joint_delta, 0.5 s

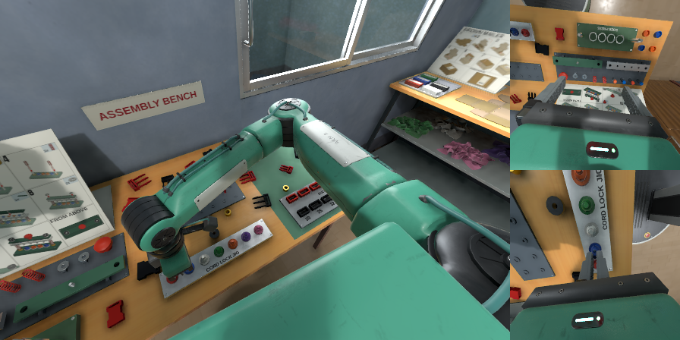R joints 83 8 -97 121 81 -87 17, 341 61 58, -1 0 -100, -99 -10 1, 7. L joints 101 82 -74 127 -71 111 -132, 386 401 286, -1 0 -100, 0 100 0, 110. Torso joints 560. Base. Camera 126 -31 570, 61 -29 -74, -42 -91 0

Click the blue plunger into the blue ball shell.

R491500489496486506499493 B500500500
